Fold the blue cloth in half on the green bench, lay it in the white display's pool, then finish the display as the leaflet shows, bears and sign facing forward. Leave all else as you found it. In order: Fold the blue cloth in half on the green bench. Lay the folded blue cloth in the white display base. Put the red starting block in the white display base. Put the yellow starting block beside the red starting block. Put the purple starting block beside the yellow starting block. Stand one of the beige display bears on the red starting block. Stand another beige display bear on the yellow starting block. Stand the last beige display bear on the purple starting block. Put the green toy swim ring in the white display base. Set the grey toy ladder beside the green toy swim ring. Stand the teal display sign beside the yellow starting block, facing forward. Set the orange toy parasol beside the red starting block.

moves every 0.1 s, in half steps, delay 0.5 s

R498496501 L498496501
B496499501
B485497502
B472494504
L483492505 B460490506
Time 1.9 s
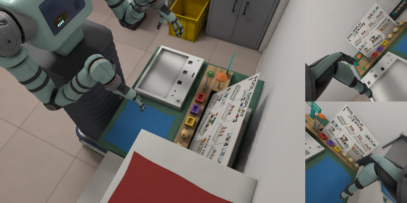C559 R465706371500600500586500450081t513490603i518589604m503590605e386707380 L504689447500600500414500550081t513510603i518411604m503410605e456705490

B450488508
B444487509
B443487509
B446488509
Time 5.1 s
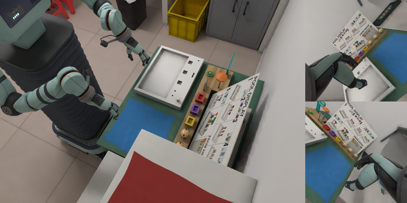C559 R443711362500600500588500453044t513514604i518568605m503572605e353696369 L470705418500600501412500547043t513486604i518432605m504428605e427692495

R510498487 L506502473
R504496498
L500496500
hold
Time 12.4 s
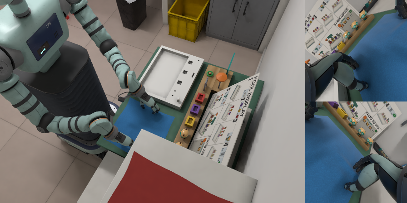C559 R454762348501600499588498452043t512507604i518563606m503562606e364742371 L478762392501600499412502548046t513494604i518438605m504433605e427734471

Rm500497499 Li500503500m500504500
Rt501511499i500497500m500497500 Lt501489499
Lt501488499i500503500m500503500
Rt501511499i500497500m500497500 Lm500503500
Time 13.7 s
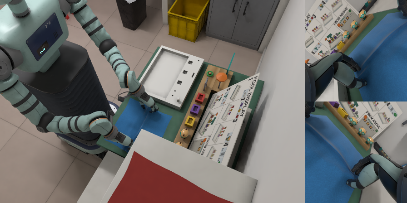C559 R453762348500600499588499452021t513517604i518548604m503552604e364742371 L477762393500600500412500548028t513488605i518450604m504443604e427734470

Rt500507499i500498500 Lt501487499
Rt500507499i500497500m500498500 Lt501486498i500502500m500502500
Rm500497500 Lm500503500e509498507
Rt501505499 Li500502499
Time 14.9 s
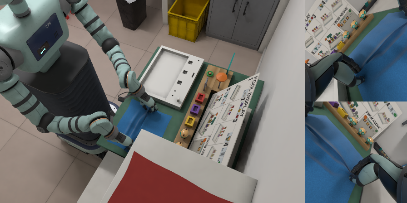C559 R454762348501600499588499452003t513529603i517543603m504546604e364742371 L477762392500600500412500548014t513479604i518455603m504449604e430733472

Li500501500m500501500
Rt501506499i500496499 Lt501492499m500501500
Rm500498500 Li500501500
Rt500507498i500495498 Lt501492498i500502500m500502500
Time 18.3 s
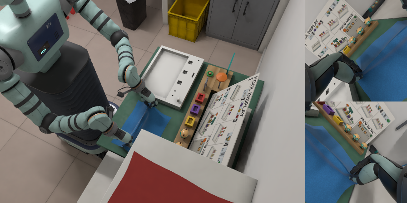C559 R455751347501600499588499452000t513530604i519541605m503541605e368739369 L479751392501600500412501548000t513470604i517459605m504456604e443724475

R529444486498500496500 L529444486499498498500
R509488496497500493500 L509486496498498494500
R490524507493500490500 L490522507495500489500
R472540516492500486500 L474542515492500486500
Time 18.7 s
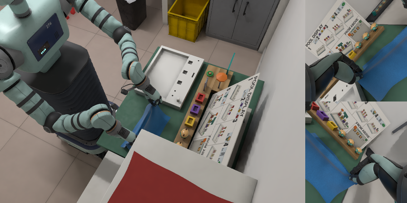C559 R462740344500600500588500453000t513529604i517541605m503540605e376733367 L486740388500600500412501548000t513470603i517459605m504456604e448715472

R459546522491500484500 L460548524490500482500
R451546528490500481500 L450544530489500479500
R444542533488500477500 L444542533488500477500
R442542533487500475500 L442542533487500475500
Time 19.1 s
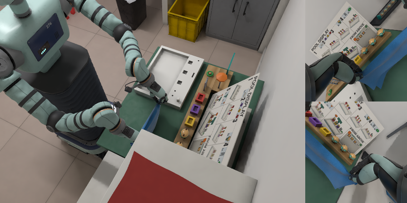C559 R466733341504600498588496452000t513530604i519541605m503540605e383727365 L490733386503600499412503547000t513470603i517459605m504456604e450708467

R442542531487500475500 L442544531485500476500
R444542531486500478500 L444544533486500478500
R446538532487500480500 L446538532489500479500
R448532531490500482500 L447530529492500482500
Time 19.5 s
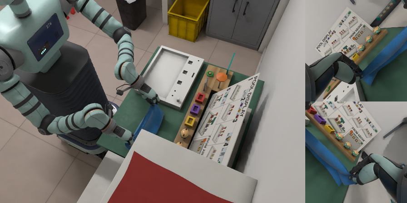C559 R458743346517598490586480453000t513530604i519541605m503540605e368738367 L482743390518598491414520546000t513470603i517459605m504456604e447720477

R453526527494500485500e426508521 L453524527492500486500
R456520523494500487500 L456520525493500490500
R463516520494500492500 L463518520496500491500
R474510515495500493500 L474512515498500494500
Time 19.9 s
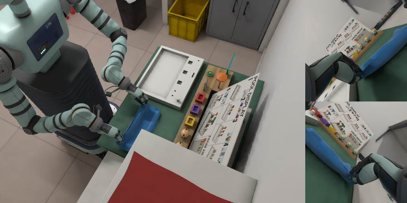C559 R446753352535592481581460456000t513530604i519541605m503540605e345748373 L470753397535592481419540543000t513470603i517459605m504456604e440733488

R484506509 L484504509498500496500
Le503498503
L499498503
hold
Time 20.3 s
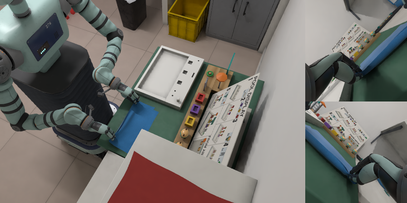C559 R436758358545586476576449459000t513530604i519541605m503540605e328750378 L460758402544586476424550541000t513470603i517459605m504456604e433739496

hold
hold
hold
hold
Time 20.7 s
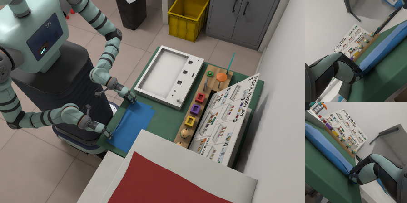C559 R433759359546585474574447459000t513530604i519541605m503540605e323751381 L457759404547585475425553540000t513470603i517459605m504456604e431741498

hold
Rt500508497i498495498m501499499 Li500504499
R498498501t500501499i499504500m500507500 Lt500501500i501496501m500494501
Rt500490500i500516501m500518501 Lt500510501i501484501m500486501
Rt500485501i500520501m500520501 Lt500515501i500479500m500482501
Ri500517500m500514500
Rt500491500i499511499m501510499 Lm500491500
Rm500505500 L498498501i500496500
Rt500494500i500503500 Lt500504500
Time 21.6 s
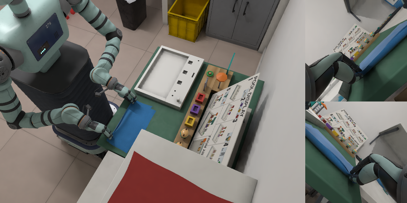C559 R433759359546585475575447459000t513530604i518542605m503541605e323751381 L457759404547585475425553540001t513470603i517458605m504455604e431741498

Rt500494500
Rt499493501 Lt500505501
hold
Rt499493501 Lt500506501
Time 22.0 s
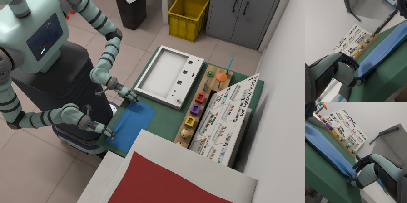C559 R433759359546585474575447459030t513519604i518561605m503561605e323751381 L457759404547585475425553540032t513482604i517438605m504437605e431741498

Rt499492501
Lt500507500
R498496501502500504500t500491501 L498496501502500504500
R498488501508500514500 L498488501508500514500t500508500
R498482501514500522500t500491500 L499480503512500523500
R498478501516500528500t500497500 L499478503514500529500t501500500
R499478503515500530500t500504500 L499480503517500530500t500497500
R499482503515500530500t500506500 L498482501517500530500t500496500e498496466
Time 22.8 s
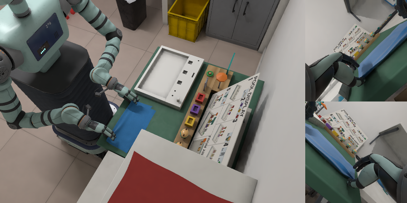C559 R433759359546585475575447459033t513518604i518564605m503563606e323751381 L457759404547585475425553540033t512483604i518437606m504436605e431741498

R501484502517500530500e565496494 L498484501517500530500t500497500e512486467
R501486502517500530500e564490481 L500486500516500528500e517482469
R500486500514500527500e556488483 L500488500513500525500e517482473
R498488501509500520500e541492493 L498490501510500518500e514484481
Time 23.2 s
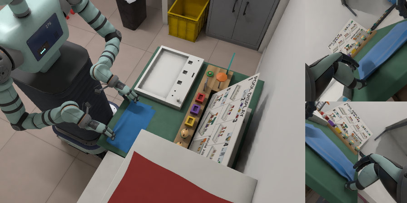C559 R432757359533593482581463455042t513509605i518564605m503563606e329751379 L456757404532593482418537544040t512489604i518437606m504436605e430741495

R499492503505500511500 L499492503507500510500e511488489
L499494503502500506500e507494495
hold
hold
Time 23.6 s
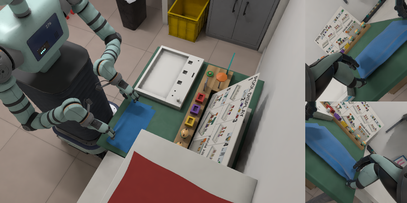C559 R432754360514599493587485453037t513514605i518564605m503563606e343750377 L456754404513599493413514547037t513486604i518437606m504436605e431739488

hold
hold
R503512501501506502500 L504512498500506500500t500503500i500496500m500496500
R504526500501510502500 L508526494500510500500
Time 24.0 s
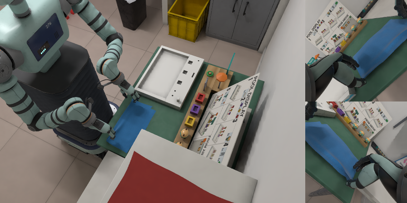C559 R432753360501600499588499452037t513515605i518564605m503563606e348749377 L456753405500600500412501548037t513486604i518437606m504436605e433737486

R503530501500508500500 L507530497499508498500t500503500m500497500
R501526502499506498500 L504526498
R498520501 L501520502500502500500i500499500
R498512501500500500500 L499514503
R498504501
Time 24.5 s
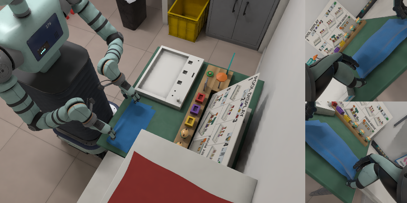C559 R432755360500600500586500450037t513515605i518564605m503563606e349749377 L456755404500600500413500550039t513486604i518435606m504434605e434736486

hold
hold
Rt500504500i500497500m500497500 Lt500497500i500503500m500503500
Rt500506500i500495500m500495500 Lt500495500i500505500m500505500
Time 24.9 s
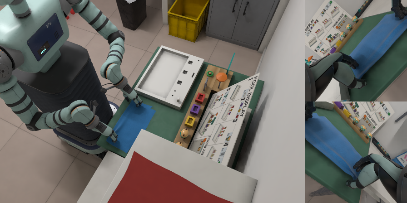C559 R432761360501600499585499447037t513515605i518564605m503563606e346750378 L457761403501600500415501553043t513488604i518433606m504432605e436736488

Ri500495500m500495500 Lt500495500i500505500
Rt500506500i500495500m500495500 Lt500495500i500506500m500505500
R499500503t500506500i500495500m500495500 Lt500496500i500506500m500505500
Rt500506500i500495500m500495500 Lt500496500i500506500m500505500
Rt500505500i500494500m500495500 Lt500496500i500506500m500505500
Rt500506500i500494500m500495500 Lt500496500i500507500m500505500
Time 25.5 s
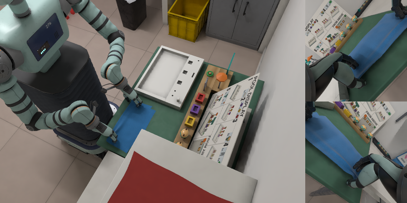C559 R432762360501600499585499447032t513517605i518561605m503562605e346750378 L457762403501600500415501553040t513487604i518434606m504434605e436736489

Rt500506500i500494500m500494500 Lt500496500i500507500m500505500
Rt500506500i500493500m500494500 Lt500496500i500508499m500505500
Rt500506500i500493500m500494500 Lt500496500i500508499m500505500
Rt500507499i500492499m500494499 Lt500496500i500508499m500505500
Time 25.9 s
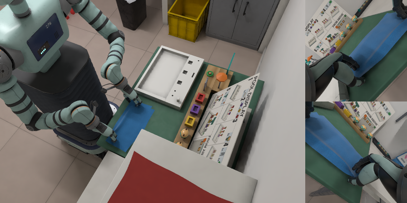C559 R433762360501600499585499447021t513524605i518556606m503557605e346750378 L457762403501600500415501553029t513482604i518440606m504439605e436736489

Rt500508499i500491498m500494499 Lt500496500m500505500
Rt500506499i500496498m500494499 Lt500495500i500506500m500505500
Rt501503499m500495500 Lt500495500i500505500m500505500
Rm500495500 Lt500495500i500506500m500505500
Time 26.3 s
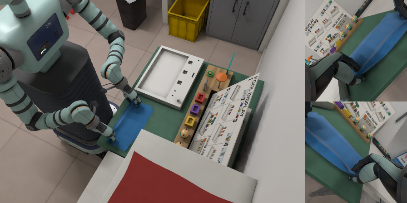C559 R433762360501600499585499447009t513530605i518551606m503552606e346750378 L457762403501600500415501553020t513478605i518446606m504445605e436736489

Rt502506498i499496499m501499499 Lt499495500i500507498m500505500
Rt502511497i499494498m501498498 Lt499494500i500507498m500505500
Rt502515496i499492498m501497498 Lm500505500
Ri499492497 Lt500496499i500502500m500505500
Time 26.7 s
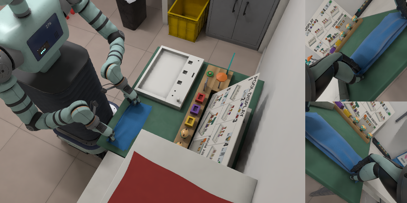C559 R433762360501600499585499447002t511532605i519547607m503548605e346750378 L457762403501600500415501553010t513474605i518453605m504449605e436736489

Lm500505500
Ri499491497 Lt501489497i499506498m500502499
Rt502513495 Lt501484496i498508497m500502498
Lt501482495i498509497m500502498
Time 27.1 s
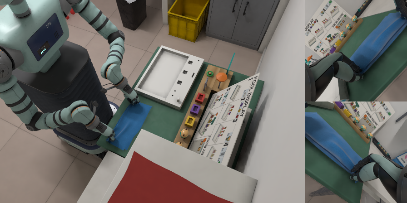C559 R433762360501600499585499447001t512533605i518547606m503546605e346750378 L457762403501600500415501553002t513472606i518459605m504456605e436736489

R500496500 L500496500m500503498
R502482499 L504482498
R506464498 L506464498
R507454497e525490483 L506454498e512486486
R507454497e523486468 L506456498
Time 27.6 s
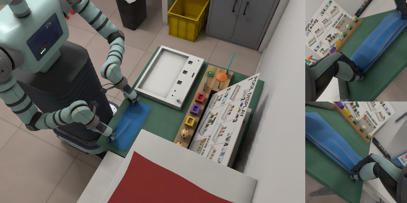C559 R433762360501600499585499447001t511534605i518547606m504547606e346750378 L457762403501600500415501553000t512472606i518460605m504458606e436736489

R503468497e517488480 L506468498
R502480499 L504480498
L500488500
R499494503
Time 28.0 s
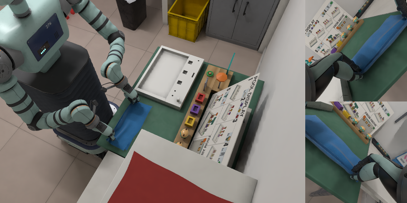C559 R433758359500600500585499447001t511533605i518545606m504547606e348749378 L458758403501600500415501553000t512470606i517459605m503457606e436735487

R498496501
hold
hold
hold
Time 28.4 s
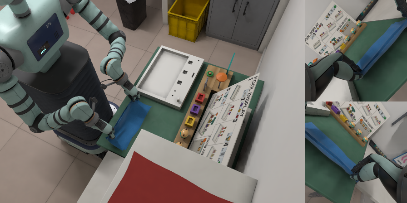C559 R435751358501600500585499447001t511533605i518545606m504547606e352747374 L459751402501600500415501553000t512470606i517459605m503457606e438733485

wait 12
R512474497500498500500 L512474497500498500500
R525448492500496500500 L525448493500496500500
R537432489500494500500e565470479 L537432489500496500500e539454475
R545420487500494500500e569458462 L544420486500494500500e546442471
R546416487500494500500e573450467 L546414487500492500500e533446466
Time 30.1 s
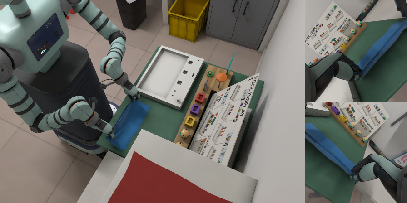C559 R435751358501600500585499447001t511533605i518545606m504547606e352747374 L459751402501600500415501553000t512470606i517459605m503457606e438733485

R548416490499494498500 L546416491499494498500
R553424508499494498500 L551424508499496498500
R560436529e565444483 L560436529500496500500
R565458550497498499500e552450489 L565458550500496500500
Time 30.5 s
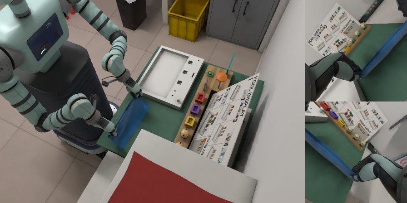C559 R440742357500600500586500449001t511533605i518545606m504547606e362743372 L464742400501600500414501551000t512470606i517459605m503457606e442728481

R564478564499498498500e545456498 L563480566499498498500
R562490574e540460502 L560490574
R561496576e539458505 L558496575
R561496576e539454505 L558496575
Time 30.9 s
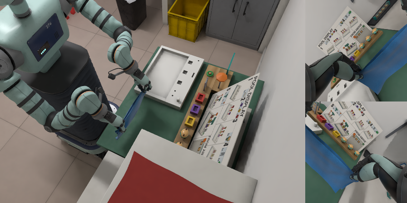C559 R451725355501600500589500453001t511533605i518545606m504547606e378732368 L476724399501600500412501547000t512470606i517459605m503457606e448717475

R558498575e541446504 L556498576
R558500575e543442508 L556498576
R560498574e544432512 L558496575
R560498574e545424518 L558496575
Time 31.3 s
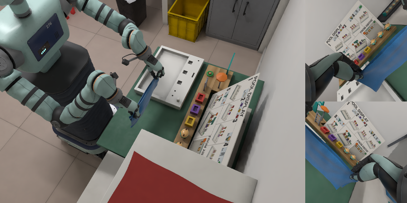C559 R466719368500600500589500454001t511533605i518545606m504547606e389722368 L490719412501600500411501545000t512470606i517459605m503457606e454714484

R559498573e544428536 L558496575
R559498571e543440560 L556496576
R557498571 L556498574
R553506569 L552506567
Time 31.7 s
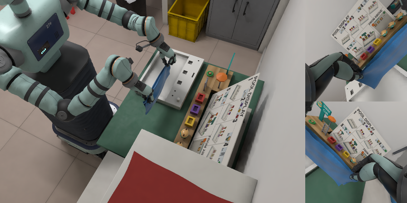C559 R478719383500600499589499454001t511533605i518545606m504547606e398711370 L502719427501600500411501546000t512470606i517459605m503457606e457714498

R546520561 L544516557
R527536537e513466560 L525532537
R504548515e503490518 L503546516
R485552506499500494500e497518484 L483550507498500496500
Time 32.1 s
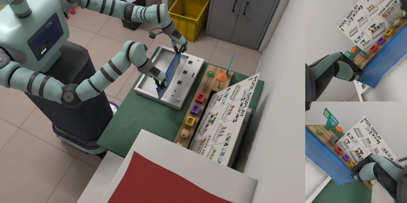C559 R494719401500600499589500454001t511533605i518545606m504547606e408695379 L517719446501600500411501546000t512470606i517459605m503457606e458712509

R469552509497500493500e492536466 L472550510497500493500
R458550518497498493500 L461548517496500491500
R453546522496498491500 L454544524496500491500
R449542524495500489500 L450542526493500490500
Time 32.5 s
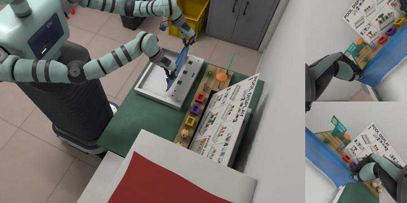C559 R504724414500600499589500454001t511533605i518545606m504547606e413685396 L527724458501600500411501545000t512470606i517459605m503457606e457712515

R446542525495500489500 L447542525493500490500
R447542525495500489500 L447542525495500489500
R447540525493500490500 L449540524495500489500
R451536523494500492500e483534496 L451536523493500490500
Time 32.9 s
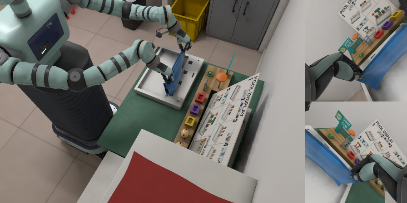C559 R499736416505600497589494455001t511533605i518545606m504547606e411692389 L522736461505600498411506545000t512470606i517459605m503457606e450720522

R455532522497500493500e486528497 L453532522494500492500
R458528520498500494500e487528501 L458528520498500494500
R464522518498500496500e488524503 L464522518498500496500
R472514512499500498500 L473514514
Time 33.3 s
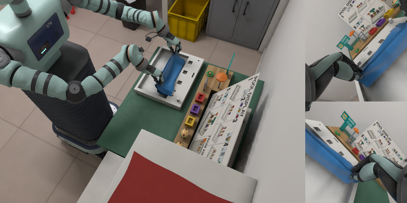C559 R489746422514599493588484455001t511533605i518545606m504548606e407703384 L511746467514599493412515545000t512470606i517459605m503457606e438729532

R481508506 L483508507499500498500
R490504502 L490504502
L496498500
R497496499
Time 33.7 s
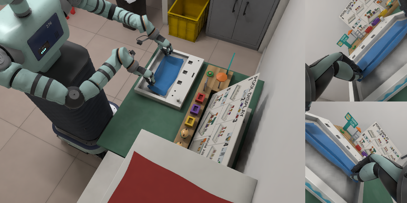C559 R479754427521597490587477456001t511533605i518546606m504548606e403711382 L501754471521597490413523544000t512470606i517459605m503457606e425735540

hold
hold
hold
L497496499
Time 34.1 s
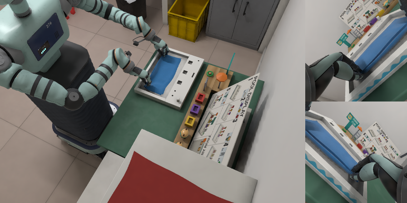C559 R475756429521597489587476456001t511533605i518546606m504548606e401714383 L498756473522597489414525544000t512470606i517459605m503457606e420736542

R497496497 L497496497
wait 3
Rt502511496i499494497m500496498 Lt502486496i500507497m500503498
Rt502502498i500501499m500502499 Lt501495498i500498500m500496499
Rt501492499i500509499m500508499 Lt501505499i500485502m500488500
